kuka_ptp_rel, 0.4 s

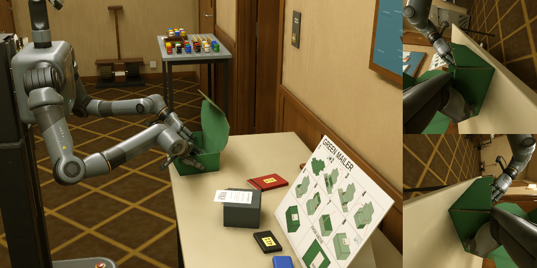R joints 8 27 -21 107 52 -52 -87, 588 -125 828, 70 5 -71, -8 100 -2, 4, tips 15 38 122, 25 58 123, 6 59 123, -14 59 121. L joints 5 30 -29 114 32 -46 -62, 568 116 837, 69 8 -72, -12 99 0, 18, tips 17 -39 122, 26 -75 124, 6 -71 124, -14 -68 120. Torso joints 663. Base. Camera 376 -1782 1605, 12 93 -36, 99 -14 -2

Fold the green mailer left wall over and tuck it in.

R: PTP_REL {A1 -0.05, A2 -0.02, A3 0.00, A4 0.08, A5 -0.08, A6 -0.02, A7 0.04}
R: GRIP(0.0)
L: PTP_REL {A1 -0.06, A2 0.03, A3 0.02, A4 0.07, A5 0.01, A6 0.01, A7 -0.01}
L: GRIP(21.1)
L: SET_thumb({thumb_x -0.1, thumb_y 2.8, thumb_z 0.4})
L: SET_index({index_x 0.1, index_y -0.9, index_z -0.1})
L: SET_middle({middle_x 0.0, middle_y -1.2, middle_z 0.0})
L: SET_ring({ring_x -0.2, ring_y 1.0, ring_z 0.0})
